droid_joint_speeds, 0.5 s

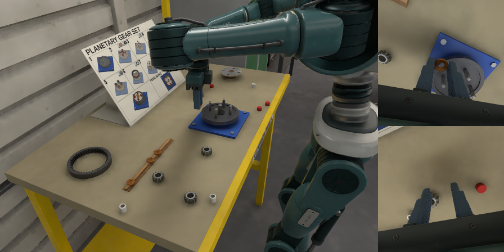R joints 71 31 -88 77 -105 79 -125, 527 -172 46, 1 0 -100, -14 -99 0, 33. L joints 86 27 -104 104 83 -76 90, 413 72 99, 0 0 -100, 20 -98 0, 22. Torso joints 492. Base. Camera 58 828 563, 39 -74 -55, -90 -44 -4

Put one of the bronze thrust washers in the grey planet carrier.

[0.00, 0.00, 0.00, 0.00, 0.00, 0.00, 0.00, 0.70, -0.06, -0.36, 0.03, -0.17, -0.02, -0.03, -0.14, 0.89, -0.001, 0.000, 0.000, 0.000]
